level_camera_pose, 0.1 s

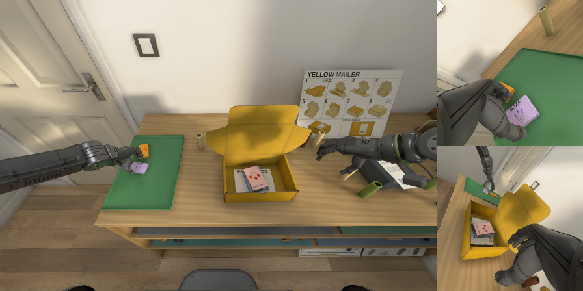R 322 389 269, -11 99 9, -76 -14 64, 55, tips 12 6 104, 17 73 105, 4 73 105, -10 74 102, -23 75 91. L -330 547 379, 0 100 0, -15 0 -99, 60, tips 13 -4 104, 17 -76 105, 3 -77 105, -11 -77 102, -23 -79 90. Base. Head 0 49. Camera 583, 0 75 66, 100 0 0
R580597317489599509424486564055t500500500i500500500m500500500r500500500l500500500 L418637345500600500485500401060t500500500i500500500m500500500r500500500l500500500 B500500500 E500500

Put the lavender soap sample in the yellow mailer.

Rl500501500 L418641345500600501485501401052t500500501i500501500m500502500r500501500l500502501 E500499
